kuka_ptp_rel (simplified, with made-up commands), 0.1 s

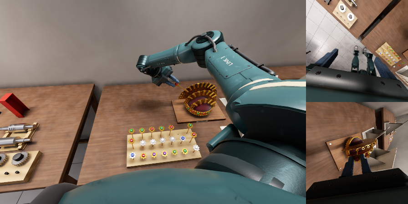R joints 90 38 -122 62 -106 103 -126, 486 -475 208, -37 -69 -62, -31 -54 79, 22. L joints 123 42 -97 93 -65 103 -128, 450 202 484, 0 0 -100, 0 -100 0, 110. Torso joints 460. Base. Head -36 46. Camera 95 -46 640, 57 -41 -72, -58 -81 0

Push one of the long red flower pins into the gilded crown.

R: GRIP(29.0)
